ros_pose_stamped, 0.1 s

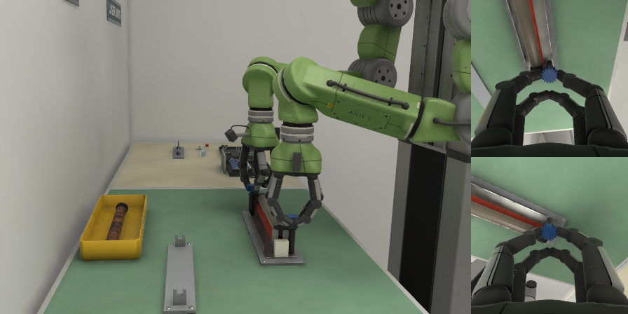R 275 -151 82, 0 0 -100, 36 -93 0, 17, tips 18 -17 147, 18 16 146, -18 5 142, -18 -5 142. L 270 119 82, 0 0 -100, -97 26 0, 17, tips 19 16 146, 18 -17 146, -18 -5 142, -18 5 142. Base. Camera 544 993 377, -18 -96 -19, -98 18 2
right_pose: {position: {x: 0.2748, y: -0.1507, z: 0.0820}, orientation: {x: -0.983, y: -0.183, z: 0.001, w: 0.000}}
right_gripper: {position: 0.0168}
right_thumb: {thumb_x: 0.0184, thumb_y: -0.0165, thumb_z: 0.1465}
right_index: {index_x: 0.0184, index_y: 0.0162, index_z: 0.1463}
right_middle: {middle_x: -0.0184, middle_y: 0.0052, middle_z: 0.1417}
right_ring: {ring_x: -0.0184, ring_y: -0.0046, ring_z: 0.1417}
left_pose: {position: {x: 0.2702, y: 0.1188, z: 0.0819}, orientation: {x: -0.609, y: 0.793, z: -0.001, w: 0.001}}
left_gripper: {position: 0.0169}
left_thumb: {thumb_x: 0.0187, thumb_y: 0.0161, thumb_z: 0.1462}
left_index: {index_x: 0.0184, index_y: -0.0169, index_z: 0.1460}
left_middle: {middle_x: -0.0184, middle_y: -0.0050, middle_z: 0.1417}
left_ring: {ring_x: -0.0184, ring_y: 0.0048, ring_z: 0.1416}
base: {forward: 0.0000, left: 0.0000, turn_left: 0.000}

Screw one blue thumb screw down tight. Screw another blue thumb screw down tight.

right_pose: {position: {x: 0.2749, y: -0.1414, z: 0.0828}, orientation: {x: -0.997, y: 0.078, z: 0.001, w: 0.000}}
right_gripper: {position: 0.0018}
right_thumb: {thumb_x: 0.0185, thumb_y: 0.0123, thumb_z: 0.1316}
right_index: {index_x: 0.0184, index_y: -0.0221, index_z: 0.1235}
right_middle: {middle_x: -0.0184, middle_y: -0.0196, middle_z: 0.1258}
right_ring: {ring_x: -0.0184, ring_y: 0.0206, ring_z: 0.1258}
left_pose: {position: {x: 0.2788, y: 0.1132, z: 0.0826}, orientation: {x: -0.387, y: 0.922, z: -0.001, w: 0.001}}
left_gripper: {position: 0.0024}
left_thumb: {thumb_x: 0.0181, thumb_y: -0.0121, thumb_z: 0.1308}
left_index: {index_x: 0.0184, index_y: 0.0220, index_z: 0.1239}
left_middle: {middle_x: -0.0184, middle_y: 0.0197, middle_z: 0.1266}
left_ring: {ring_x: -0.0184, ring_y: -0.0202, ring_z: 0.1257}
base: {forward: -0.0001, left: 0.0001, turn_left: 0.000}
